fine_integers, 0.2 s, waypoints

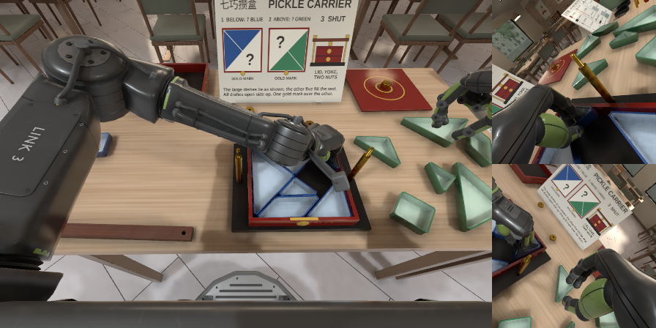R 369 -369 220, -1 0 -100, 92 38 -1, 18, tips 14 30 124, 23 63 126, 6 64 125, -10 40 66, -21 39 59. L 409 -195 61, 15 -19 -97, -60 76 -24, 0, tips 15 -41 124, 24 -56 125, 6 -54 126, -10 -43 56, -22 -42 51. Base. Head 0 55. Camera 94 -3 499, 57 0 -82, 0 -100 0
36928,-36919,22032,-17421,-26097,95,1828,1445,3020,12450,2314,6319,12572,614,6378,12536,-977,4038,6587,-2108,3879,5915,40901,-19495,6144,-10040,28693,-3550,0,1544,-4108,12444,2357,-5556,12520,646,-5393,12557,-984,-4308,5577,-2200,-4208,5073,0,0,0,-4,9606

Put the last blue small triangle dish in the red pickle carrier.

36918,-36915,22041,-17428,-26101,98,1832,1442,3027,12450,2318,6334,12595,616,6372,12538,-985,4040,6604,-2069,3905,5830,41267,-19597,5079,-10039,28687,-3563,0,1596,-5648,11837,2162,-4768,12222,558,-4472,12102,-997,-4244,5604,-2131,-4124,5144,-13,16,2,-5,9601
